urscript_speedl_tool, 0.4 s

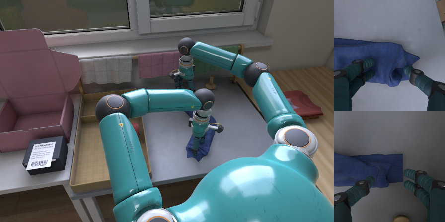R 84 652 891, 2 100 1, -55 0 84, 51, tips 0 -35 146, 12 34 147, -12 34 147. L 118 700 595, 0 100 0, -34 0 -94, 51, tips 0 34 145, 12 -34 146, -12 -33 146. Base. Camera 721, 0 65 76, 100 0 0

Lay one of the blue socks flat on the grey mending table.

speedl(in_tool([0.000, 0.000, 0.000, 0.00, 0.00, 0.00]), a=5) # right
rq_move(150) # right
set_thumb([0.000, 0.000, 0.000]) # right
set_index([0.000, 0.000, 0.000]) # right
set_middle([0.000, 0.000, 0.000]) # right
speedl(in_tool([0.000, -0.001, 0.012, 0.00, 0.00, 0.00]), a=5) # left
rq_move(148) # left
set_thumb([0.000, -0.004, 0.000]) # left
set_index([0.000, 0.000, 0.000]) # left
set_middle([0.000, -0.004, 0.002]) # left
set_base([0.000, 0.000, 0.000])
